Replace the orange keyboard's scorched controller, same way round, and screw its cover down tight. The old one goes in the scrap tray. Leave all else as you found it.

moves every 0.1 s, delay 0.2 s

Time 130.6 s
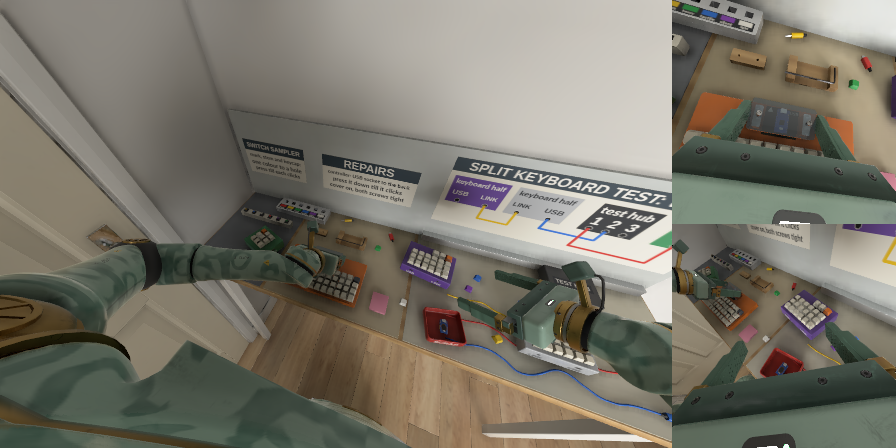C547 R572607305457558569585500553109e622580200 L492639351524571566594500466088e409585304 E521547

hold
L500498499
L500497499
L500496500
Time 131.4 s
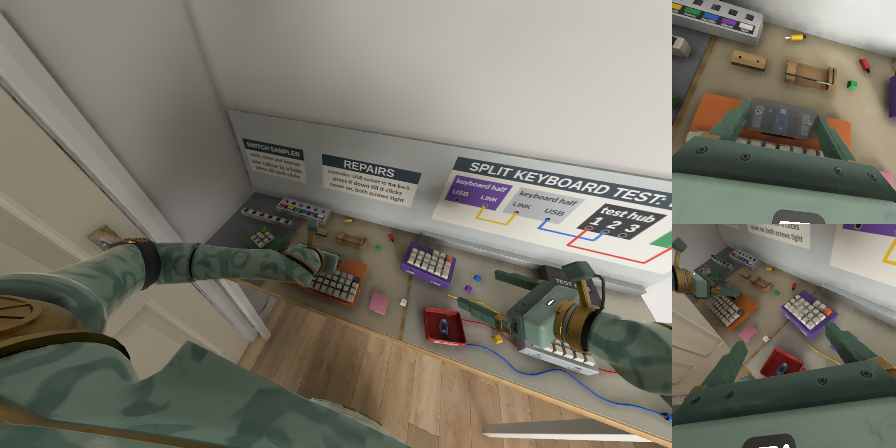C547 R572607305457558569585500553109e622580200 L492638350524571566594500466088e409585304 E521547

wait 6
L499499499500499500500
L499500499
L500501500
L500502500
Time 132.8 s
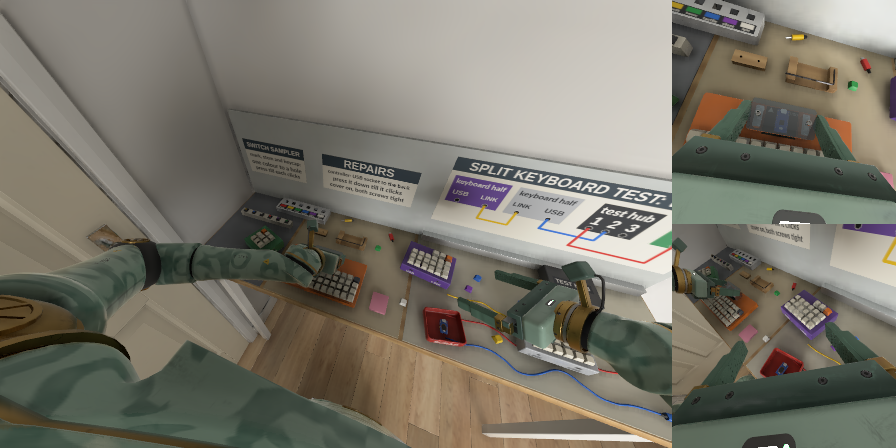C547 R572607305457558569585500553109e622580200 L492638351523571567594500466088e409585304 E521547

hold
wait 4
L499498500
L499497500
L500496500
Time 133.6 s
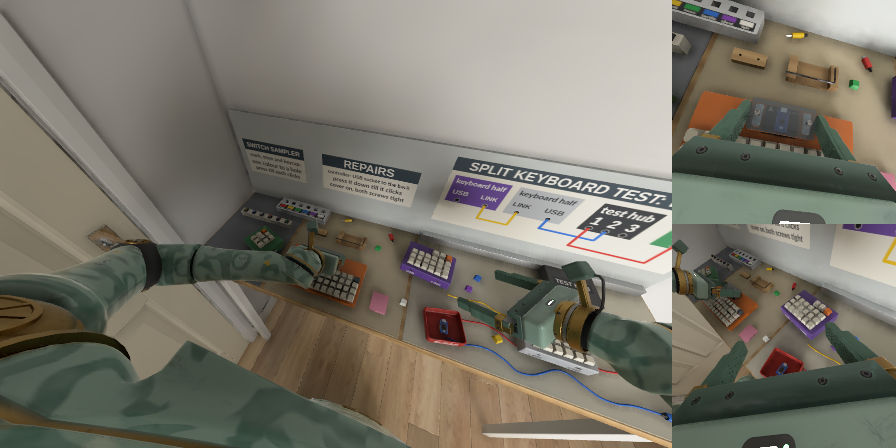C547 R572607305457558569585500553109e622580200 L492639350523571567594500466088e409586304 E521547

L501496500
L500497500
L500497500
hold
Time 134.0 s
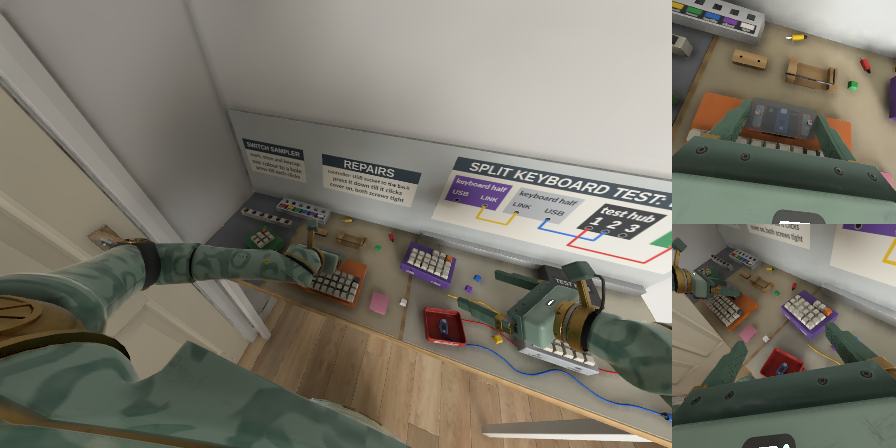C547 R572607305457558569585500553109e622580200 L492638350524571567594500466088e409585304 E521547

hold
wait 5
L499500499500501500500
L499501499
hold
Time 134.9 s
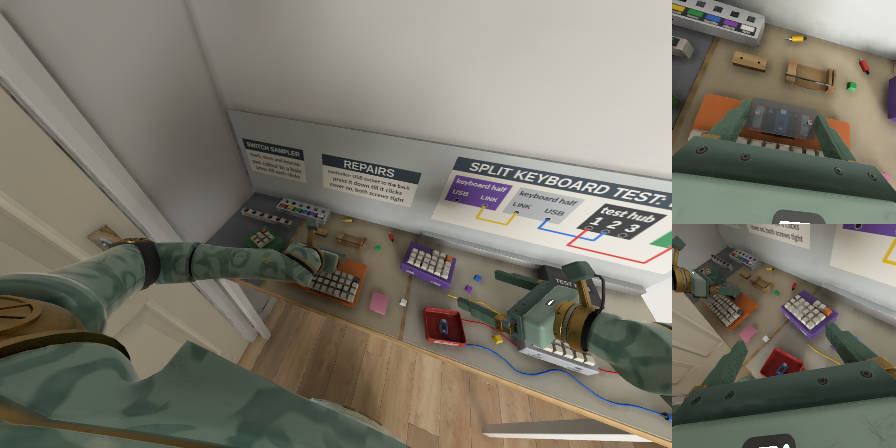C547 R572607305457558569585500553109e622580200 L492637350524571567594500466088e409585304 E521547

L500502500
L500503500
L500503499
L500502499
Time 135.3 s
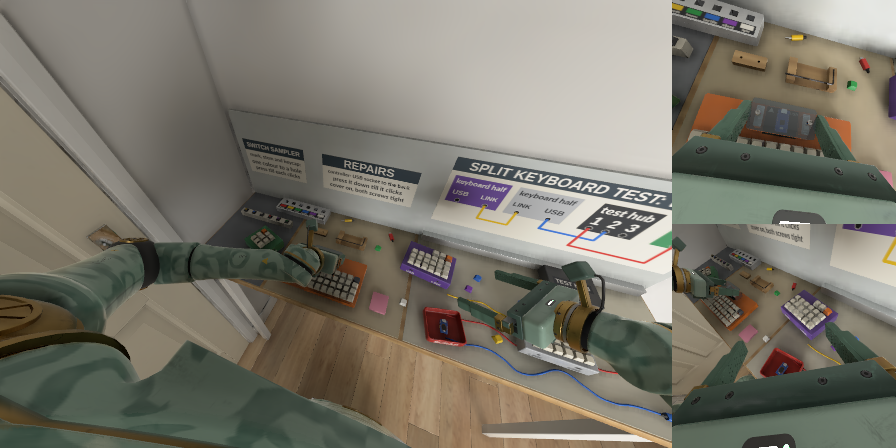C547 R572607305457558569585500553109e622580200 L492638350524571566594500466088e409585304 E521547

hold
hold
hold
hold
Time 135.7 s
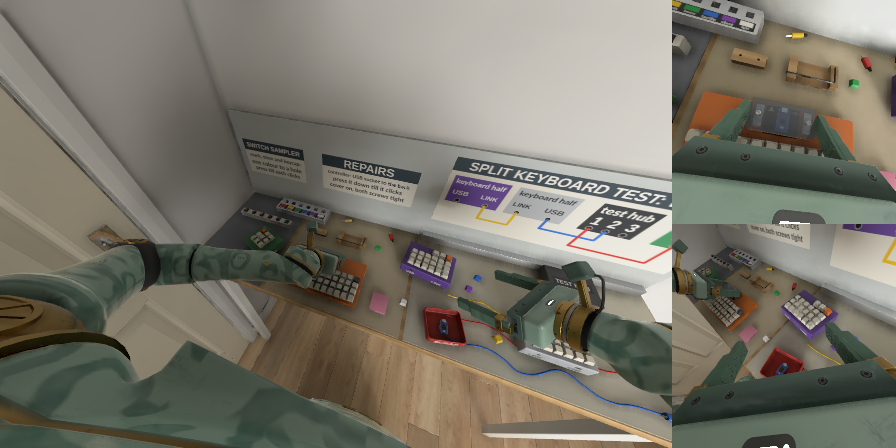C547 R572607305457558569585500553109e622580200 L492639350524571566594500466088e409585304 E521547

hold
hold
hold
hold
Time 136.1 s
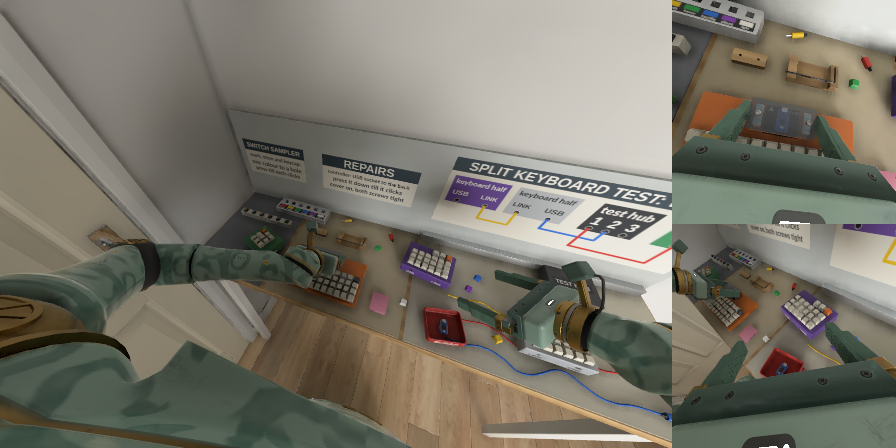C547 R572607305457558569585500553109e622580200 L492639350524571566594500466088e409585304 E521547

L500499500
L500498500
L500496500
L500495500
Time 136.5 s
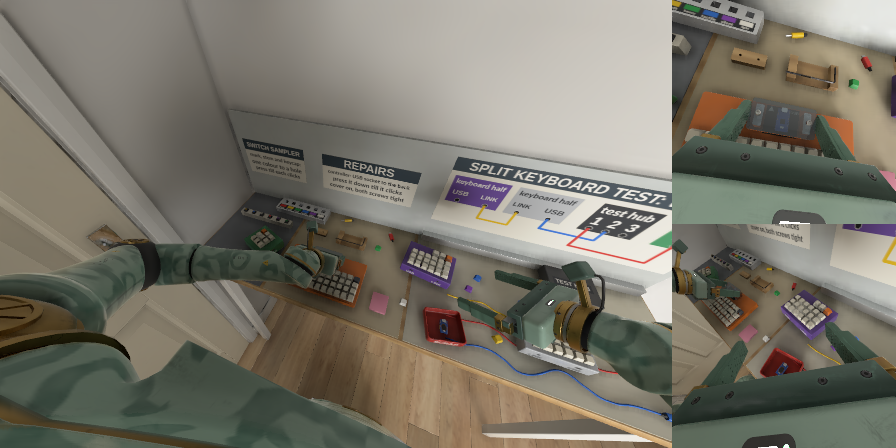C547 R572607305457558569585500553109e622580200 L492639350524571566594500466088e409585304 E521547

L500496500
hold
hold
L500499500
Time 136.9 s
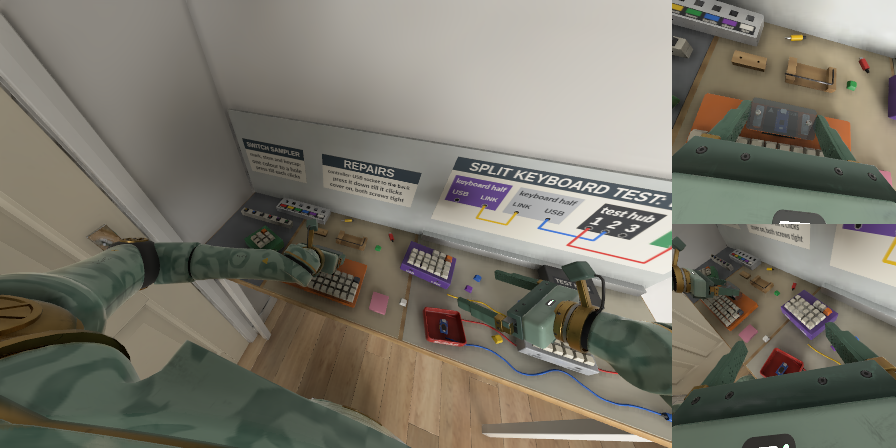C547 R572607305457558569585500553109e622580200 L492637350524571566594500466088e409585304 E521547

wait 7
L500500499500499500500
L500501499
hold
L500502500
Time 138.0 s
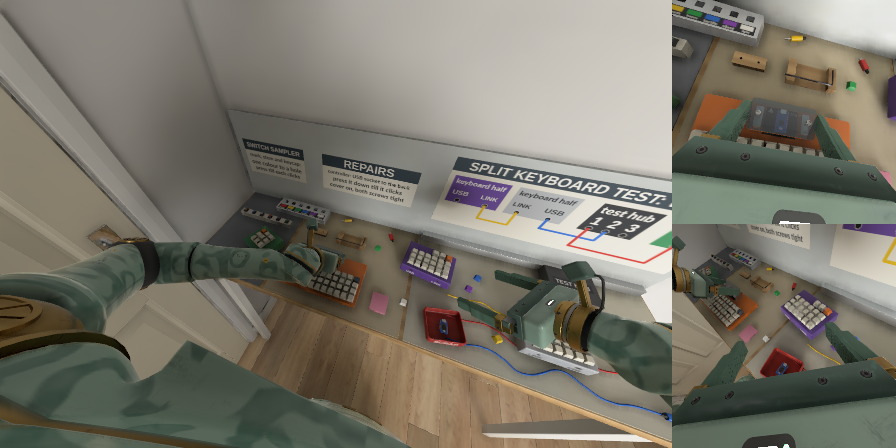C547 R572607305457558569585500553109e622580200 L492637350524571567594500466088e409585304 E521547

L500503500
L500502499
L500502499
hold
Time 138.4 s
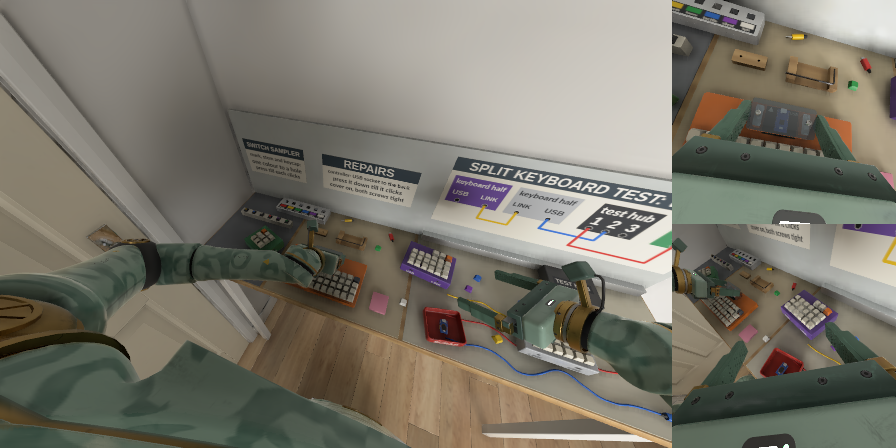C547 R572607305457558569585500553109e622580200 L492638350523571567594501466088e409585304 E521547

hold
hold
hold
hold
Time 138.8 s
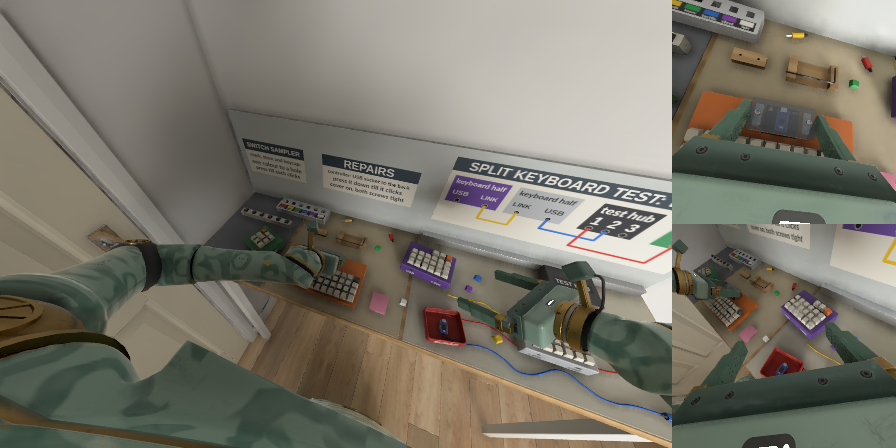C547 R572607305457558569585500553109e622580200 L492639350523571567594500466088e409586304 E521547

hold
hold
L499501500
hold
